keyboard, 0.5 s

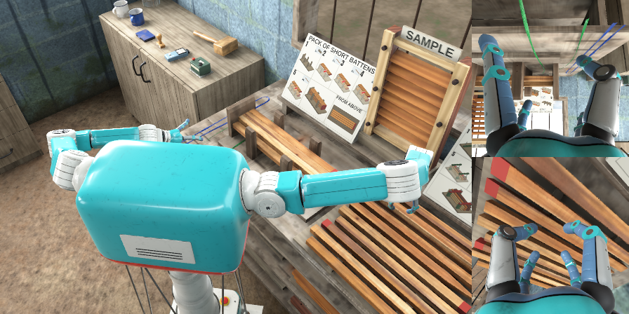R 488 1151 889, -1 100 1, 43 1 -90, 57, tips 0 -35 123, 35 0 123, 0 35 123, -35 0 123. L -252 1161 1240, 61 64 47, -79 54 30, 100, tips 0 57 123, 90 0 114, 0 -57 123, -90 0 114. Base. Camera 2093, -4 71 70, 100 6 0

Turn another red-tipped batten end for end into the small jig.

R> d80 f5 s41 e31 L> x1
